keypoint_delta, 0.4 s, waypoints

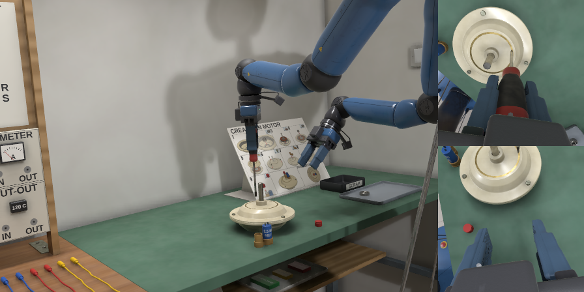R 268 272 1462, -59 74 -32, -48 0 88, 50. L 90 196 1402, 0 100 0, 21 0 98, 30. Base. Camera 438, -1 14 99, 100 6 0

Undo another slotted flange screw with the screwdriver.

R500500500500500500500500500 L472500479508501458493500539 B500500500
